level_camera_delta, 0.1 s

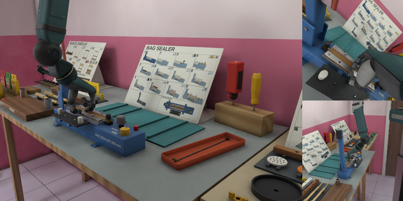R -226 271 830, -6 100 1, 74 4 67, 4, tips 17 32 107, 18 58 108, 7 44 64. Base. Camera 1138, 0 26 96, 100 1 0

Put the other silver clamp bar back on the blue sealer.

R500501500500500500496t500503498i501496498m500500500 B500500500
